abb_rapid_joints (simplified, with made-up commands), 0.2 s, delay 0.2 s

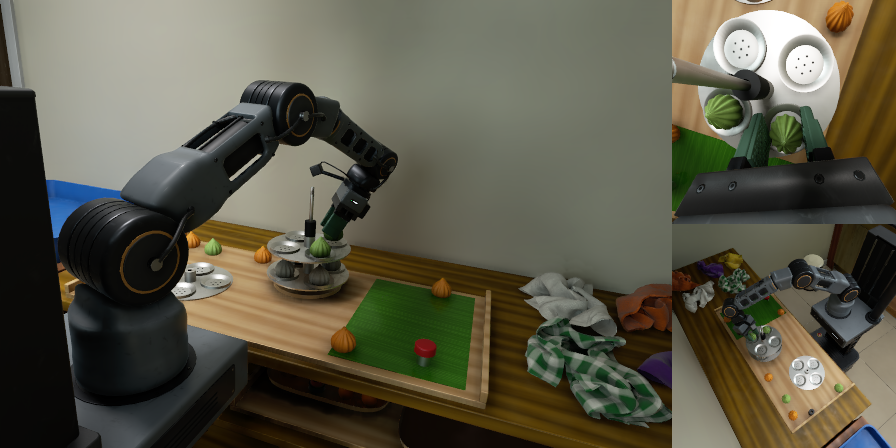R joints 16 53 62 22 87 43, 586 -84 147, -22 45 -87, 90 43 -1, 37. Torso joints 508. Base. Camera -344 -404 466, 91 30 -30, 33 -94 7
MoveAbsJ [16.5,52.5,61.6,21.5,87.4,43.1], v10, fine, tool0;
g_MoveTo 36.9;
Set_torso [508.3];
Set_base [0.0,0.0,0.0];

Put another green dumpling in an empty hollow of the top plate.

MoveAbsJ [16.5,52.7,62.3,21.6,86.5,42.8], v20, fine, tool0;
g_MoveTo 36.2;
